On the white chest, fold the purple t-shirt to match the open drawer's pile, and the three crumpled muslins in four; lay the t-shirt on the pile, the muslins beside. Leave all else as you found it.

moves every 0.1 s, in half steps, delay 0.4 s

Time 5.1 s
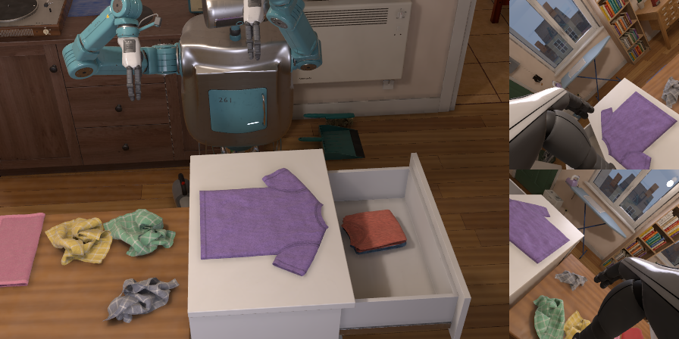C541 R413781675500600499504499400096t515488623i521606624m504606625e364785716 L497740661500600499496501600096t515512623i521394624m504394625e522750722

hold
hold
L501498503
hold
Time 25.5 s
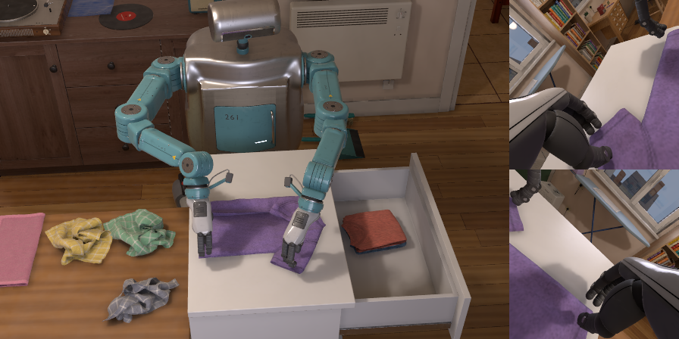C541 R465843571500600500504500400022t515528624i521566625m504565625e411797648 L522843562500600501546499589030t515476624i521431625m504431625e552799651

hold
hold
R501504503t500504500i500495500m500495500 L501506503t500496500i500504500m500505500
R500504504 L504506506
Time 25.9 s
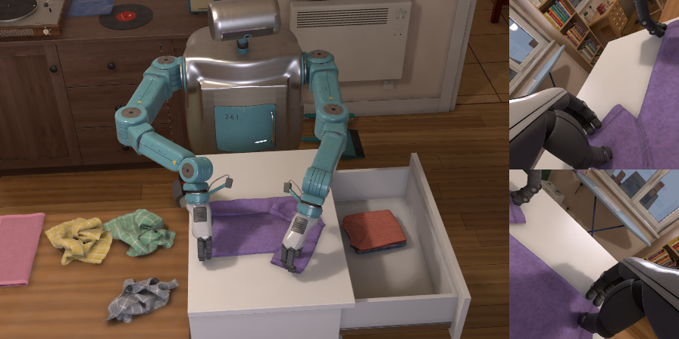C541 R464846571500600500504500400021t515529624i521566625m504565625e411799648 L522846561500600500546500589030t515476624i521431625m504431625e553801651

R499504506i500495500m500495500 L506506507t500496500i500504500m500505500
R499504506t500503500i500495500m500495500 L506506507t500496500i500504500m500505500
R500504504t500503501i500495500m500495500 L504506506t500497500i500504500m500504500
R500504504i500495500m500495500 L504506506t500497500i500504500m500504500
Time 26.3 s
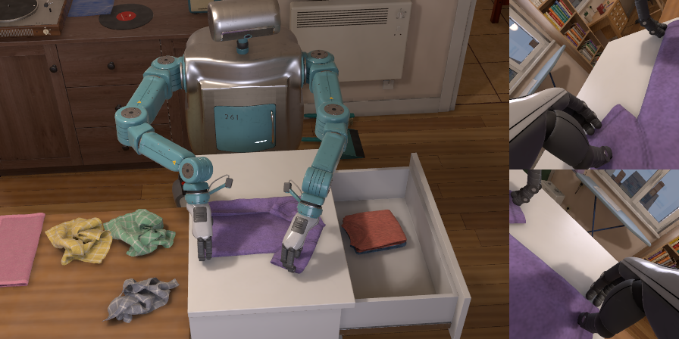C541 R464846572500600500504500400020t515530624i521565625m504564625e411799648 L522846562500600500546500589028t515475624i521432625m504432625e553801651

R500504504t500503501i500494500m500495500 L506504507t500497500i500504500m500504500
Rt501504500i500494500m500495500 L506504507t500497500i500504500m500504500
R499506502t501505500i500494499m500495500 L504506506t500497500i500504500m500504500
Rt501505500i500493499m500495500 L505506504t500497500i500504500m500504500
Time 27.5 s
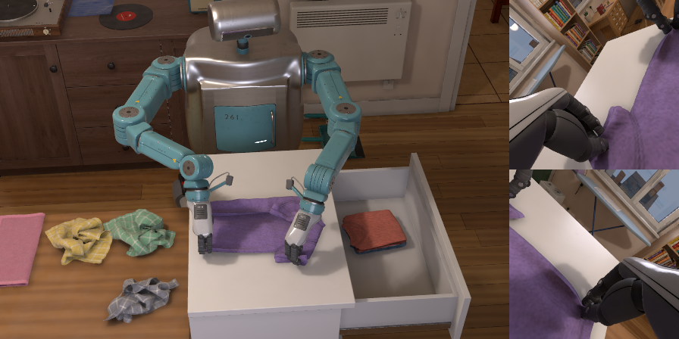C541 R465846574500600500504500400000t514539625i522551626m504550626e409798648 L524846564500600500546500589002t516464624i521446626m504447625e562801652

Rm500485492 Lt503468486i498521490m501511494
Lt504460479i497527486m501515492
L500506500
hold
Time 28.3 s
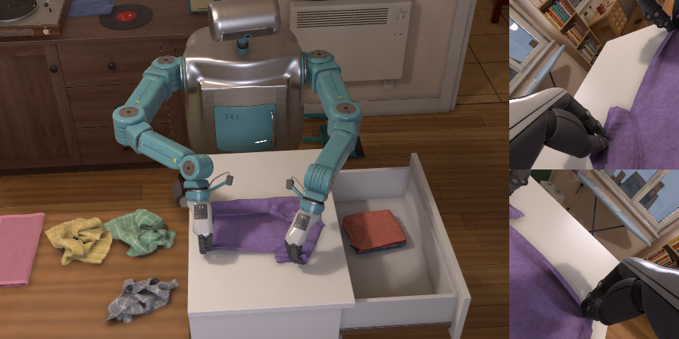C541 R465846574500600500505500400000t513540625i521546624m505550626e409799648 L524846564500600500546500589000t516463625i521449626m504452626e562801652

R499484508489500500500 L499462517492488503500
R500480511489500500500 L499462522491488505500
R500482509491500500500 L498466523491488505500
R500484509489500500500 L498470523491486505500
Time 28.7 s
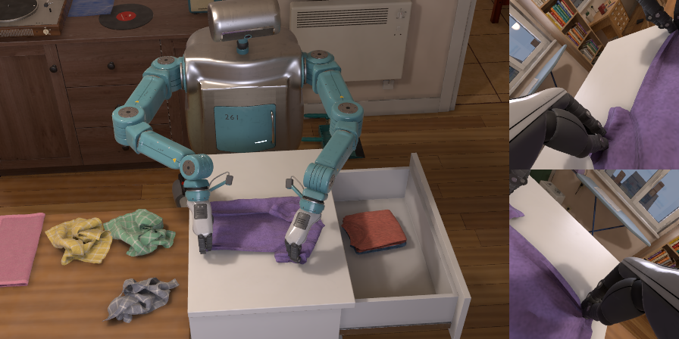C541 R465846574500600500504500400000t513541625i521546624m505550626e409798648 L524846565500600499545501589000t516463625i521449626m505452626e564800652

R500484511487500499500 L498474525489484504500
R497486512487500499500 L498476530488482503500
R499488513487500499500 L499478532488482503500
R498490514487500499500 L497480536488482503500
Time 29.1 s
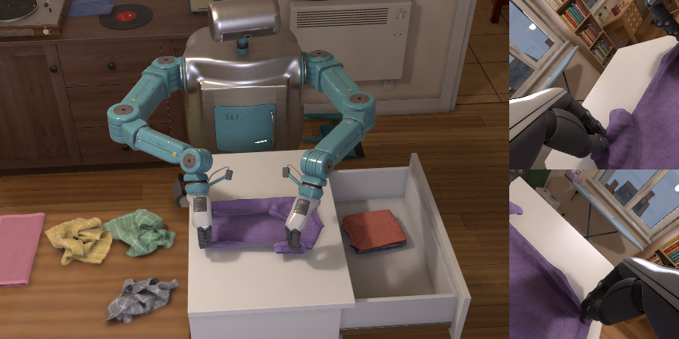C541 R464842575500600492505492400000t513540625i521546624m505550626e405797649 L523838569497600492537508593000t516463625i521449626m505452626e573794655

R499490517487500501500 L496482538488482503500
R499490517487502501500e483494508 L497484540488480503500e520482513
R501492518487500499500e483494508 L497486540488480503500
R500494515489500500500 L497490536488484501500
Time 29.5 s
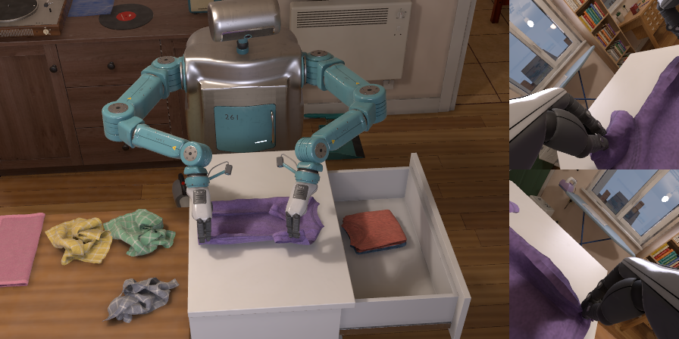C541 R464839577501598483504483402000t513540625i521546624m505550626e401797651 L523832574496599483525517595000t516462625i522449626m505452626e581790659

R500496511492500499500 L497494527493490501500
R500498504496500500500 L498498514497494501500
hold
R500500500
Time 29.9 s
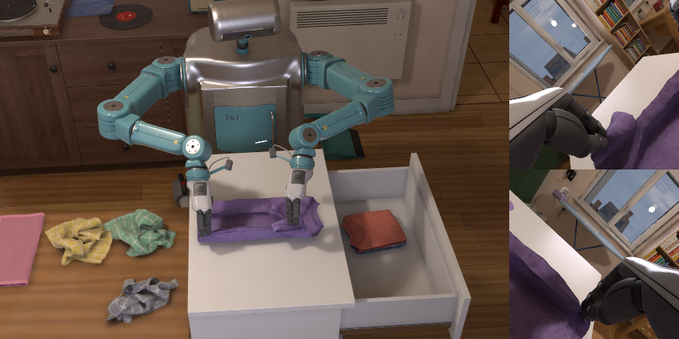C541 R464837581501596473504473404000t513540625i521546624m505550626e398796653 L522829582497596473511527596000t516462625i522449626m505452626e586787662

hold
hold
R500500504496500498500 L499502508496496498500
R500502509494500499500 L499502517494492499500
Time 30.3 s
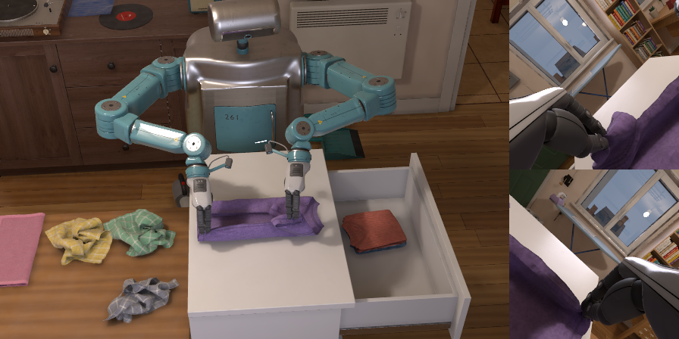C541 R464836582501595469504469405000t513540625i521546624m505550626e396796653 L522828586498595470506530595000t516462625i522449626m505452626e587787663

R498504514489500500500 L497504527489486500500
R499504517487500501500 L498506534487482499500
R499506517485500500500 L496510538486480498500
R499508517486500498500 L495510535486480498500
R499508517486500498500 L496512533486480498500e479500488
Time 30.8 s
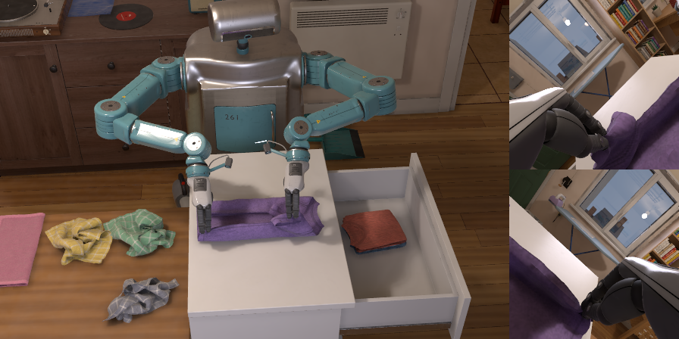C541 R464836583501594467504467406000t513540625i521546624m505550626e396796654 L522828587499595468503532595000t516462625i522449626m505452626e587787663

R500508515485500500500 L497512531486480498500
R499510513487500501500 L496512529486480498500
R499510513487500499500 L497516527486482496500
R500512511487500499500 L497520527486482496500
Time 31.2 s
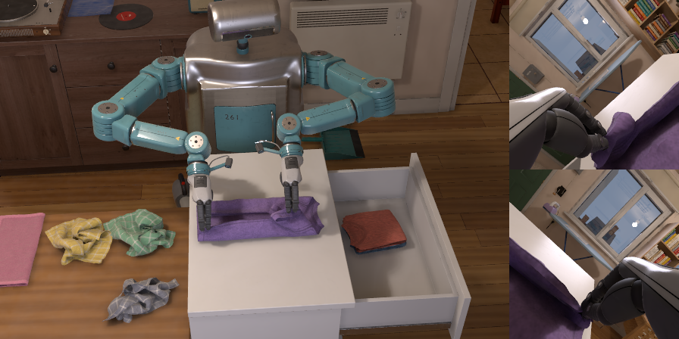C541 R464837586502591458504458410000t513540625i521546624m505550626e393799655 L521829594505591458491542590000t516462625i522449626m505451626e586788662

R500514511487500499500e497510501 L498524525489482495500
R500516511487500501500 L497528523489482495500
R499514508489500500500 L497530521491482496500
R499514506491500500500 L499526517491484496500
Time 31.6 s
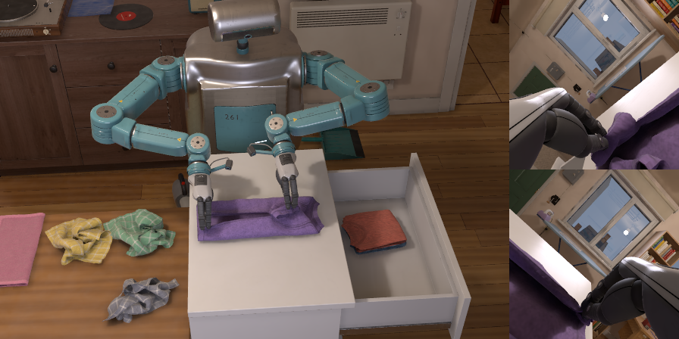C541 R464839588502586449504449414000t513540625i521546624m505550626e391802656 L521832600513586450480552583000t516462625i522449626m505451626e581789659

R500510504494500499500 L499520513495488498500
R501506503496500500500 L499510506496494498500
Le492496499
hold
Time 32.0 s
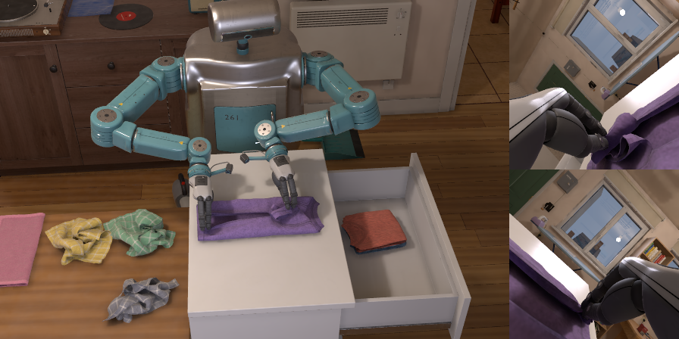C541 R464842590502581441503441419000t513540625i521546624m505550626e391805656 L521837605522581445471559575000t516462625i522449626m505451626e573794655

hold
hold
R499498502 L500500500t504462480
Rt505527488i498489494m499493495 L499498502502502501500t503472487i498517492m500506495
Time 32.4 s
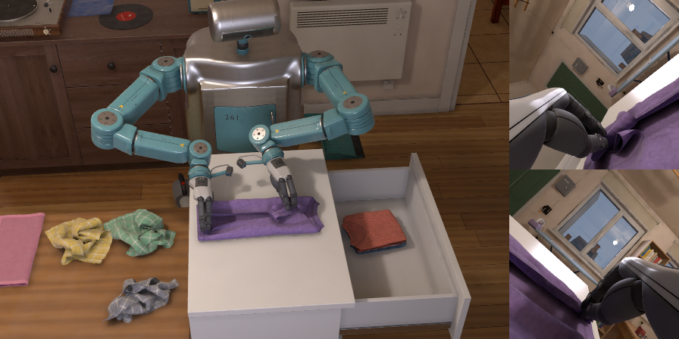C541 R464843591502579438503438421000t513540625i521546624m505550626e391807656 L521840607526579444468562572000t516462625i522449626m505451626e570796654

R498494504506496501500t503503497i500508501m499508499 L500494504505506502500t500494496i499498498m499491499
R498494504513492501500t502486500i500517502m499516500 L500492504511510505500t500510499i500486500m499483499
R498492505515490500500t502484500i499519501m501514499 L499492506515516507500t500513500i501482501m500483500
R499494506517490501500t501484501i498517500m500511500 L501494507516518507500t500515501i501485500m500488501
R499496508521488503500t500494500i499508500 L500496509519522506500t500507500i500494499m500495500
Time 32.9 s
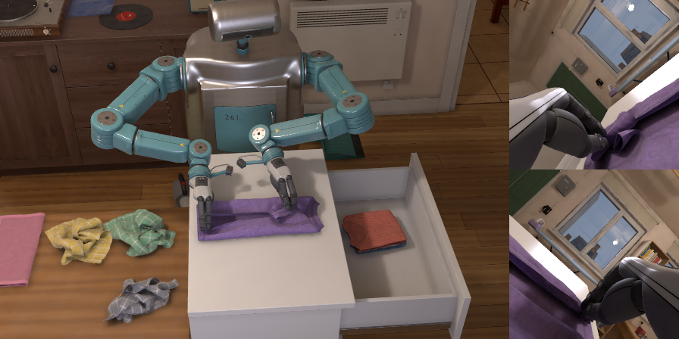C541 R463843591502579439503438421000t513540625i522546624m505550626e391807656 L521839607525579444468561572000t516462625i521449626m505451626e570795654

R498498510524486504500m500502500 L500498511524524506500t500502500i500500499m500499500
R499498513524486504500 L496500514524524506500t500499500
R500500515524486504500i500499500 L495500515524524506500i500501500e536486523
R499502517524486504500 L496500518524524504500
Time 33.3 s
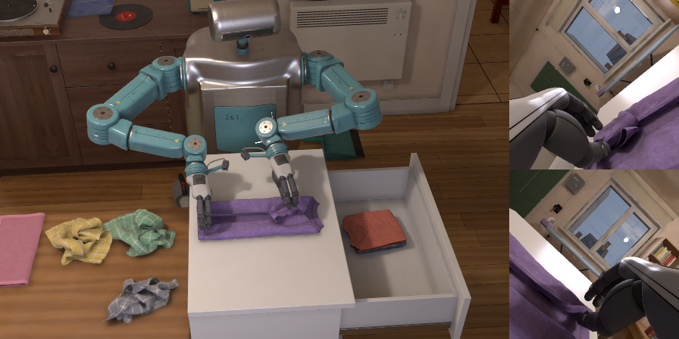C541 R463842592505585447509447416023t515527624i522565625m504566625e388803658 L520838608517585450473553581024t515472624i521432626m504433625e577793657

R500500520523486503500e492472508 L495500522523524502500
R498498523520486504500 L494498524522522501500
R498494523519488506500 L494496524520520500500
R499486522519488506500 L493486521520518500500
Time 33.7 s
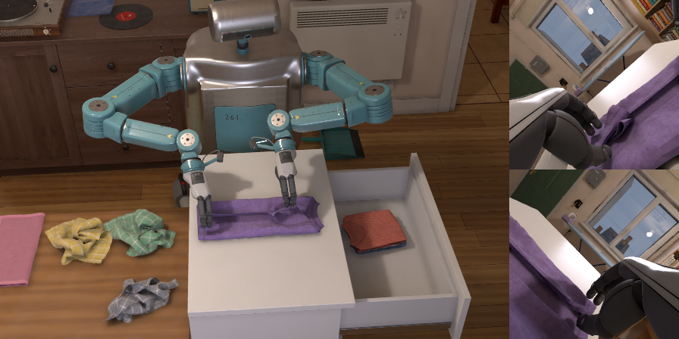C541 R463842596507593463519463409027t515526624i521568626m504568625e385799659 L519838612506593463487537592027t515474624i521432625m504432625e585791661

R500476520519490506500 L494478519520518500500
R500466515517490505500 L495466515518516499500
R499460513515490507500 L496460514516514498500
R500460509511492505500 L496458509512512499500e502472510
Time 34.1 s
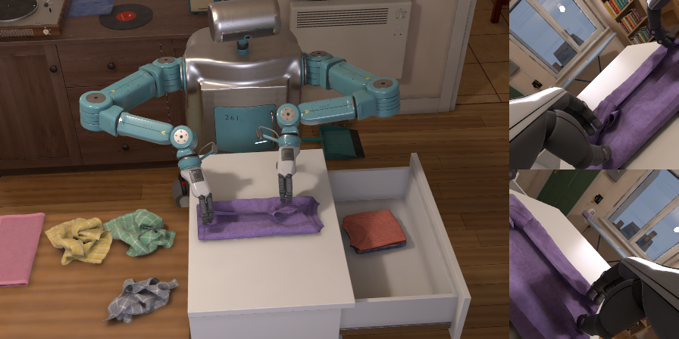C541 R463842600507597477528476407026t515526624i521567626m504568625e384794661 L518838616501597476500524597026t515474624i521432625m504432625e591789665

R502464505509494504500 L498464504509510500500
R501478503 L499478502506506501500
hold
hold
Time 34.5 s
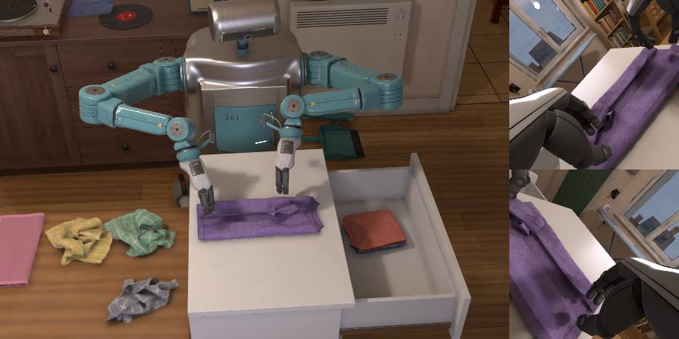C541 R463836604504599490536489407026t515526624i521567626m504568625e384788662 L517833621499599489512511599026t515474624i521432625m504432625e593785667

hold
hold
R498500504500494500500 L498500490498508499500
R494500508497488501500 L491500481496514498500
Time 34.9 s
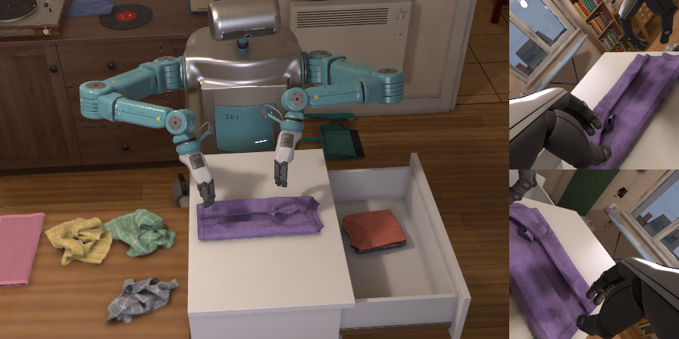C541 R463830606502600495540495408026t515526624i521567626m504568625e385785662 L517827622499600495518505598026t515474624i521432625m504432625e593782668

R492500512495480502500 L483500470495522496500
R493500516492474503500 L477500463495530496500
R493502516492472503500 L472500459495532498500
R493502516492472503500 L471500461493532497500
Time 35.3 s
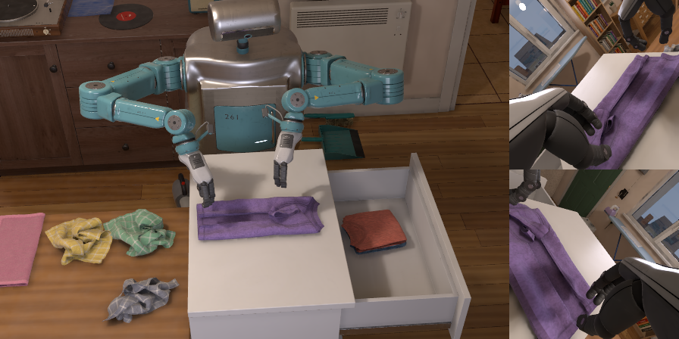C541 R462830606502600495542495410026t515526624i521567626m504568625e385786662 L516827621499600495522505597026t515474624i521432625m504432625e593782668

R493502515492472503500 L466502463493532497500
R494500513494472504500 L463500464495534498500
R497500512494472504500 L461500465495534498500
R497500512493472501500 L458500466493532497500e469502482
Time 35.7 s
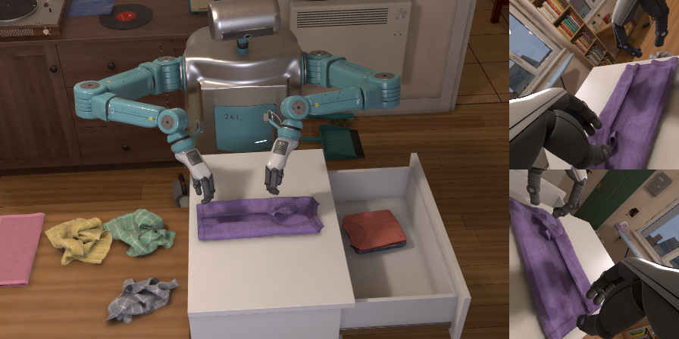C541 R461830609501599490558491419026t515526624i521567626m504568625e381787665 L511827613500600491541508591026t515474624i521432625m504432625e590784666

R498502510493472501500e489504510 L456500467493532497500
R497502507494472504500e492502508 L455500469495532498500
R499500506492472503500e492502508 L454500471495532498500
R500502504492472503500 L452502470493532497500
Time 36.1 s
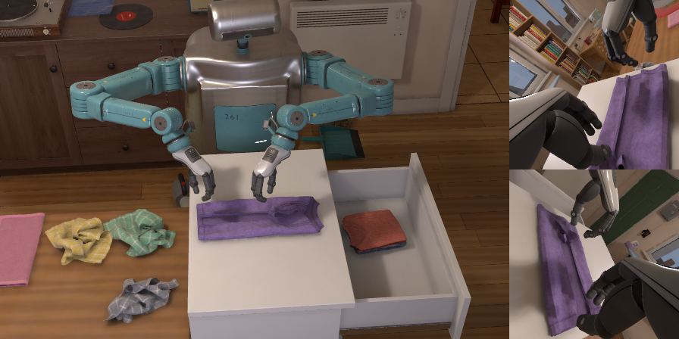C541 R460830612501599485574489433026t515526624i521567626m504568625e377789668 L503827605500599487562510578026t515474624i521432625m504432625e585787662

R499504502494472504500 L445502471493532497500
R503504499496472505500 L439506471494532495500
R507508499496472505500 L428510470492532494500
R509512500495472506500 L416518472492530492500
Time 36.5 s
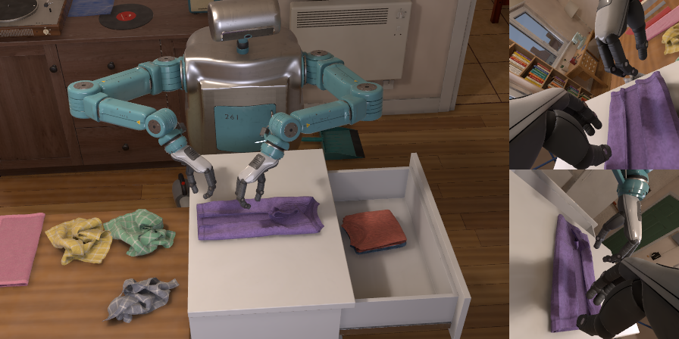C541 R460831613503598479586487451026t515526624i521567626m504568625e375790670 L494827599499599483579511561026t515474624i521432625m504432625e577788658

R512516499495472506500 L414524473492530492500
R512522497495474506500 L423530477492530494500
R510528498498476505500 L446536483494526495500
R505530498498480505500 L467540490494522495500
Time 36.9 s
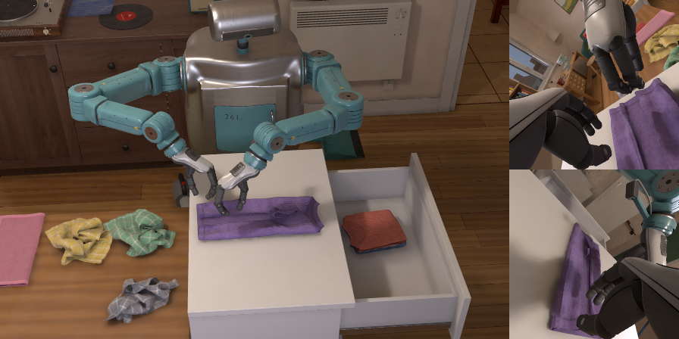C541 R461832613504597477595489470026t515526624i521567626m504568625e375792669 L480829592498598479591511540026t515474624i521432625m504432625e563792653

R502532501497488503500 L486544496495514498500
R502532501 L496540498
R500520500 L501524498
hold
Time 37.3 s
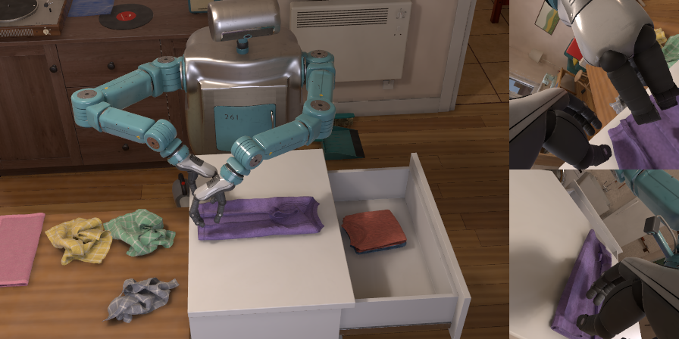C541 R463837613504597475599492488026t515526624i521567626m504568625e378795666 L465835588498597476598507521026t515474624i521432625m504432625e543797651

L500500500
hold
hold
R500506500 L502506501
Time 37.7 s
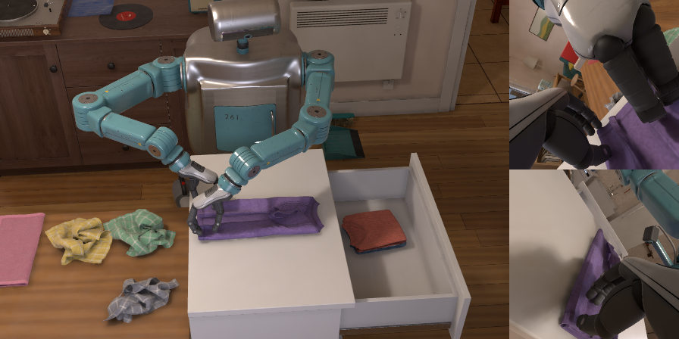C541 R463842612505596474599493492026t515526624i521567626m504568625e378798665 L464842587497596474598507516026t515474624i521432625m504432625e540802651

R499510502 L502510501
R499514502 L502512501
R500514500 L502512501
R500514500e501498498 L502514501e504500500
R502512501 L502514501
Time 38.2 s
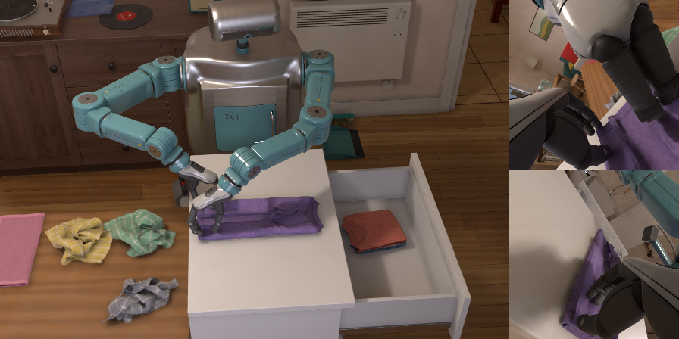C541 R463843613505596474599493491026t515526624i521567626m504568625e378798665 L464843588497596474598507517026t515474624i521432625m504432625e540802651

hold
L502504501
R500504500
Li500501500
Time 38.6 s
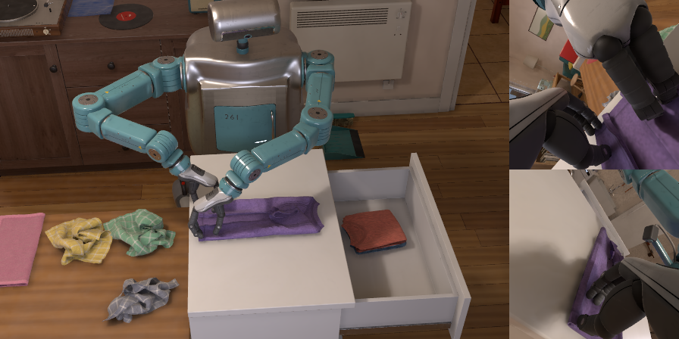C541 R463845613505596473599493491026t515526624i521567626m504568625e378799665 L465845588497596474598507517026t515474624i521432625m504432625e541803651

Rt501501500
Rt501505500i500495500m500495500 L503502499t500496500i500504500m500505500
R504504500 L504502500i500504500
R509504500i500494500m500495500 L506502501i500504500m500505500
R512504499t501504500i500494500m500495500 L509504500t501496500i500505500m500505500
R510504498t501504500i500494500m500495500 L509504500i500505500m500505500
R510504498t501504500i500494500m500495500 L508502501t500497500i500505500m500505500
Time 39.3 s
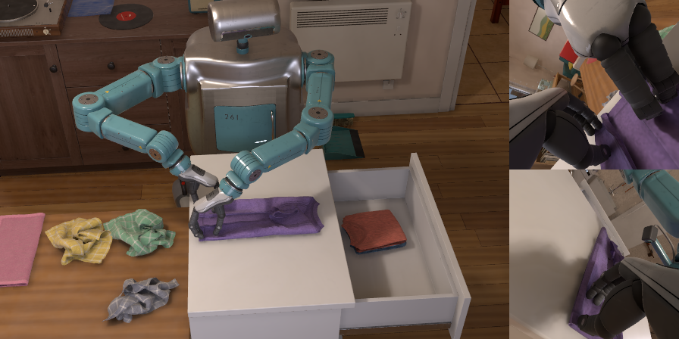C541 R463845613505596473599493491026t514526624i521567625m504568625e378799665 L465846588497596474598507517025t515473624i521433625m504432625e542803651

R510504498t501504500i500494500m500495500 L506502501t500497500i500505500m500505500
R512504499t500504500i500494500m500495500 L507504499t500497500i500505500m500505500
R509504500t500505500i500494499m500495500 L507504499t500497501i500506500m500505500
Rt501506500i500493499m500495500 L506504501501500498500t500496501i500507500m500505500
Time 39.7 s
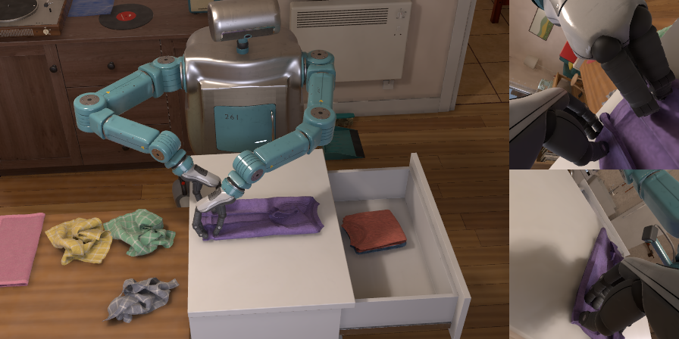C541 R465845613505596473599493491012t515532624i521559626m504560625e379798664 L466846588497596474598507517013t515467624i521438625m504440625e543803651

Rt501507500m500494500 Lt500495500i500508499m500506500
Rt501503499m500494499 Lt501492499i500510498m500506499
Rt502512497i499493498m500496498 Lt501491499i500504498m500505499
Rt504526490i498484493m500492495 Lt502489497i499508497m500504498
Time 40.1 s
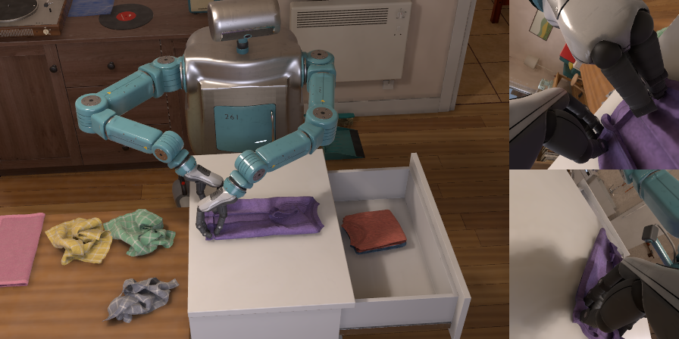C541 R467845613505596473599493491004t514534625i521552626m504554626e380798663 L468845588497596474598508517006t515465624i521442626m504446626e545803651

Rt505538482i497477488m501489493 Lt503475490i498517493m501509495
Rt506540480i497474486m501488493 Lt505464482i497526488m501513492
Lt506460479i497528486m501514492
hold
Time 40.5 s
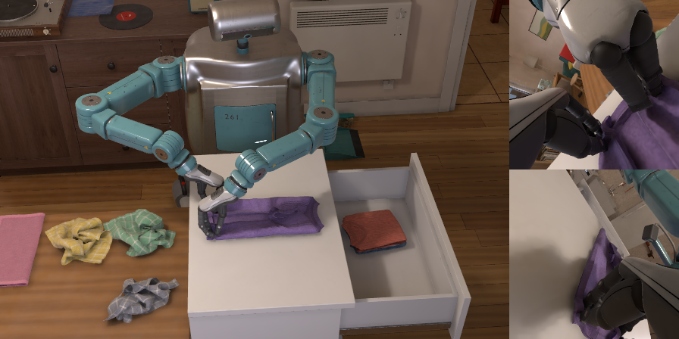C541 R467845613505596473599493491000t514534626i521550625m504549626e381798663 L468845588497596474598507517001t514464626i522447626m504450626e545803651

hold
hold
hold
hold
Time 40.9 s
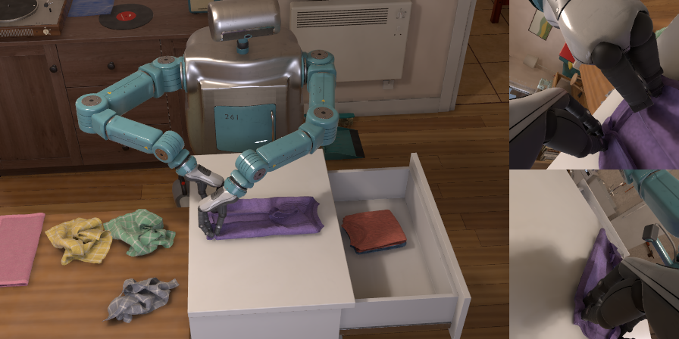C541 R467845613505596473599493491000t514537625i521550626m505549625e381798663 L468845588498596474598507517000t514463626i521448626m506450626e545803651

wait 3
R502496501 L503496499
R506488501501500503500 L507486499499500502500
R513476501 L512474497498502504500
R517464501498500504500 L516464498499502506500
R519460502 L520462500499502506500
R519462502498502504500 L520464500
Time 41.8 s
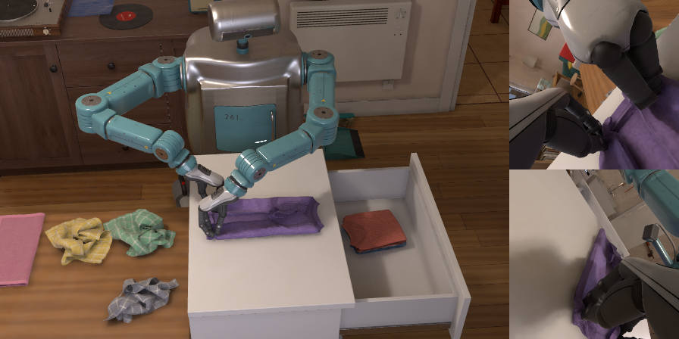C541 R467845613504596473599493491000t514538625i521550625m506549625e381798663 L468845588498597474598507517000t515463626i522449626m506449626e545803651

R523466503 L522466499498502504500
R523468502498502504500e519472491 L524466500499502506500
R525468502498500504500 L528468501499500506500
R528470501498500505500 L528468501499500506500
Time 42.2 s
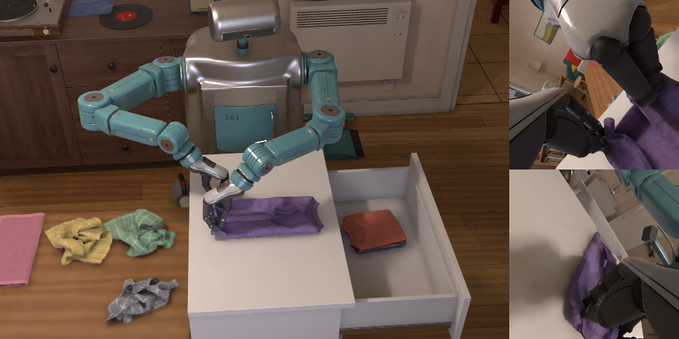C541 R471838613502596473600495491000t514538625i521550625m506549625e383795661 L472838588494596473598511515000t515463626i522449626m506449626e550801651

R531470503498502504500 L530470502500502504500e531486505
R531472503498502504500 L531472503500502504500
R531472503498502504500 L534474502498502505500
R534474502498502504500 L533476504498502505500
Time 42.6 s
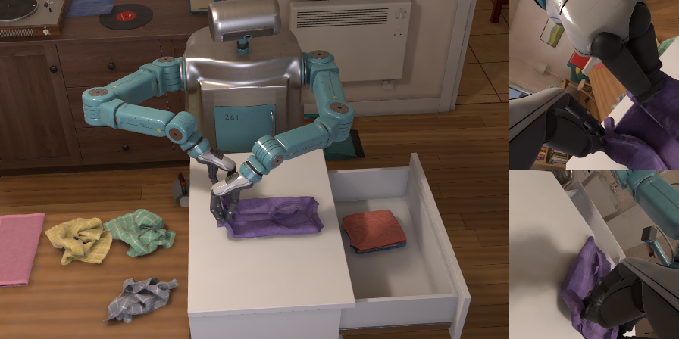C541 R476831613499596472600498491000t514538625i521550625m506549625e388789659 L477831588490596472598515515000t515463626i522449626m506449626e555799651

R530480502498500504500 L530480502
R521486503 L522486501501500503500
R511492500 L511492500
hold
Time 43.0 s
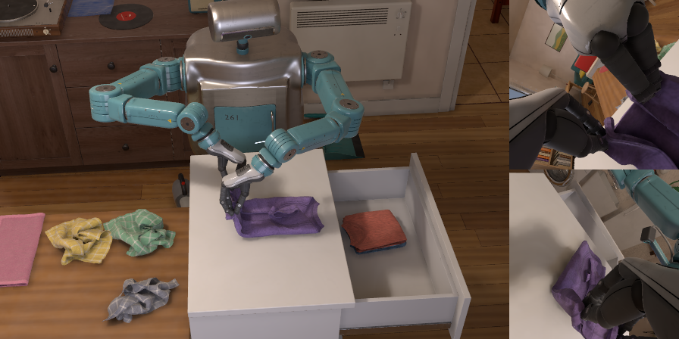C541 R482825614496595470599501489000t514538625i521550625m506549625e394785657 L483825589486595472597519513000t515463626i522449626m506449626e562797652

hold
hold
hold
R508496501499502502500 L509496500499502502500
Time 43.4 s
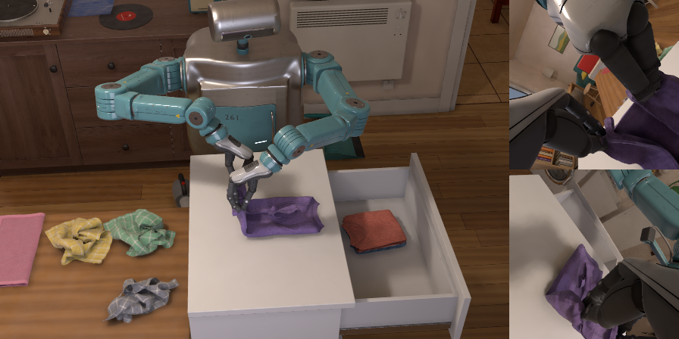C541 R486822614495595470599502489000t514538625i521550625m506549625e398782655 L487822589484595472597520513000t515463626i522449626m506449626e566797653

R521492503500502504500 L519492502499502506500
R533488504499502506500e536476494 L534490502500502511500
R542486503499502506500e547472493 L545488502499502513500
R546488505499502508500 L547488503499504513500
R546492505499502508500 L547492503499504513500
R544494504499502508500 L547496503499504513500
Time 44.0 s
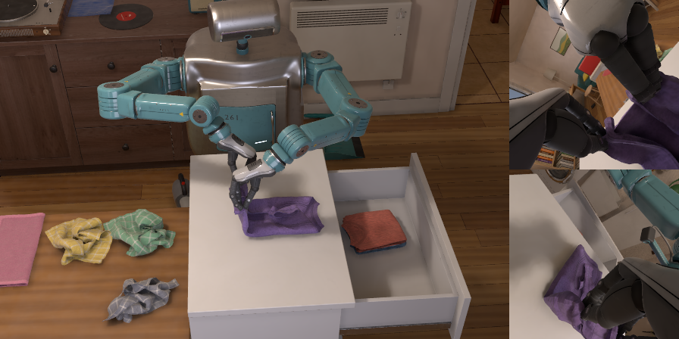C541 R489821614493595470599504488000t514538625i521550625m506549625e401781654 L490821589481594472597523512000t515463626i522449626m506449626e568798653

R544496504499504506500 L547498503499504513500e536516518
R547500503499504508500 L545502502500504515500
R547504503499502508500 L545504502502506516500
R546512505499502508500 L548514501503506517500
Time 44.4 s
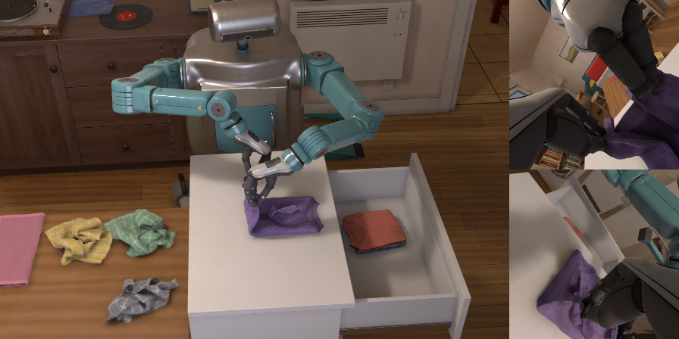C541 R498819615487594469599510487000t514538625i521550625m506549625e411776653 L499819590472592471594532510000t515463626i522449626m506449626e577802656

R547514503497504507500 L548514501502506516500
R546516505496504509500 L547518503502506516500
R544518504496502509500 L547520503502506516500
R542520503497502507500 L543524502503506517500
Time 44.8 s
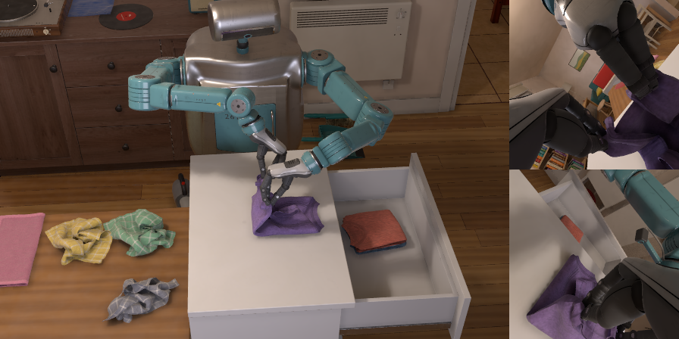C541 R506819616481593469598515485000t514538625i521550625m506549625e423773652 L507819591463588472591541507000t515463626i522449626m506449626e584806660

R540522503497504507500 L541524501502506516500
R538524504497504507500e553522499 L539524502502504514500
R537524506499504508500e549534498 L537526501503504512500e508518508
R534528502499502508500e547536499 L535530500505506513500e503516508
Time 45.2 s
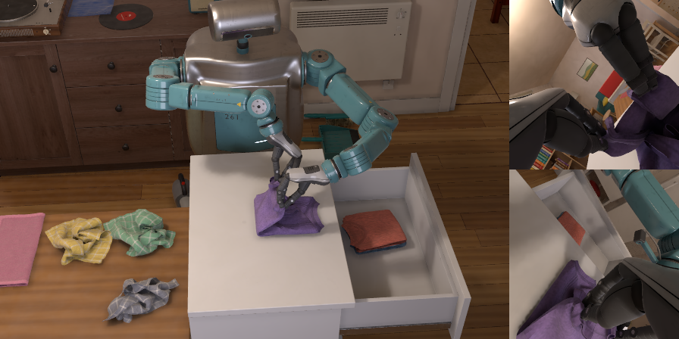C541 R517823617474591468596521482000t514538625i521550625m506549625e435773652 L518823591450583476585553503000t515463625i522449626m506449626e588814663

R534532502497502507500e544530504 L535532500504506515500
R531536503497504507500e543528506 L532536501504504515500
R530536502497504507500e541536505 L528538501503504512500
R523530502498502505500e532528506 L522534501502504510500
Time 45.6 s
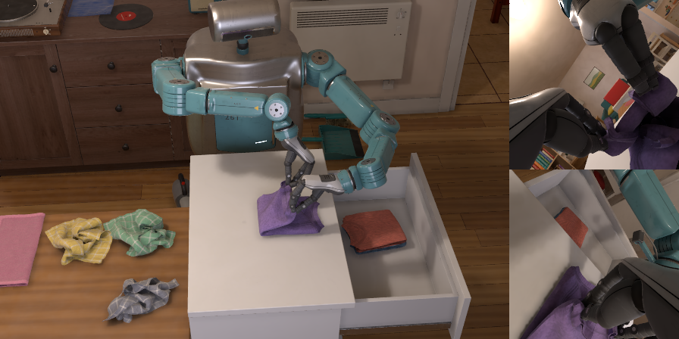C541 R523827617469589467594526479000t514538625i521550625m506549625e446778652 L525827592441578479580560502000t515463625i522449626m506449626e590819665

R515524500498502504500 L515524500503504508500
R506512501 L506512501
hold
R500500500
